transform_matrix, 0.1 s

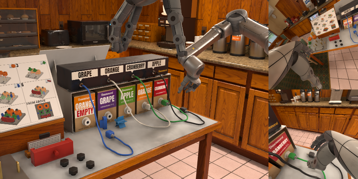R 557 -451 155, 55 -20 -81, -44 -90 -7, 44, tips 14 20 134, 25 81 136, 6 81 135, -11 44 71. L 431 491 508, 0 0 -100, -100 0 0, 104, tips 9 10 133, 25 -112 135, 7 -113 135, -11 -113 131. Base. Camera 260 997 580, 36 -89 -28, -93 -38 2
right matrix: 0.715 -0.437 0.545 0.557 -0.395 -0.896 -0.201 -0.451 0.577 -0.071 -0.814 0.155; gripper: 0.044; thumb: 0.014 0.020 0.134; index: 0.025 0.081 0.136; middle: 0.006 0.081 0.135; ring: -0.011 0.044 0.071
left matrix: 0.000 -1.000 -0.002 0.431 -1.000 0.000 -0.002 0.491 0.002 0.002 -1.000 0.508; gripper: 0.104; thumb: 0.009 0.010 0.133; index: 0.025 -0.112 0.135; middle: 0.007 -0.113 0.135; ring: -0.011 -0.113 0.131
base: 0.000 0.000 0.000

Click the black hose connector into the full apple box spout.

right matrix: 0.732 -0.431 0.528 0.536 -0.369 -0.902 -0.225 -0.488 0.573 -0.030 -0.819 0.132; index: 0.025 0.080 0.135; middle: 0.007 0.081 0.135; ring: -0.011 0.044 0.070
left matrix: 0.000 -1.000 -0.001 0.431 -1.000 0.000 -0.001 0.491 0.001 0.001 -1.000 0.508
